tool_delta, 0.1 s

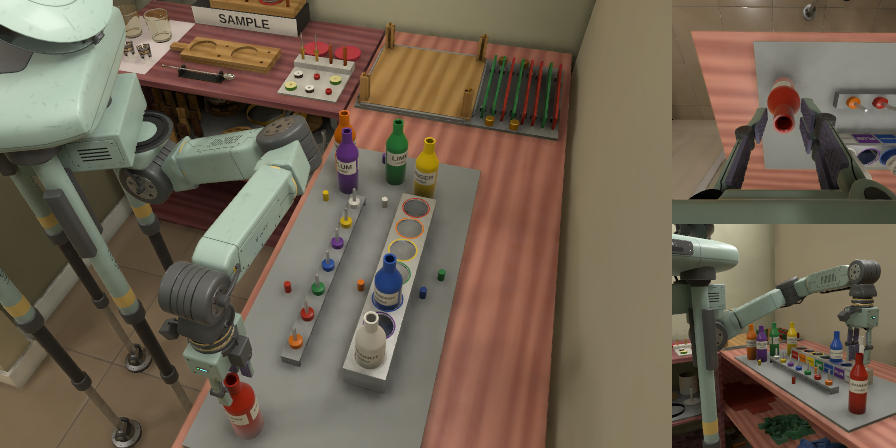R -194 793 384, 0 100 0, 31 0 95, 42. Base. Camera 981, -3 74 67, 100 4 0

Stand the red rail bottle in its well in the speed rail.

R500500504 B500500500
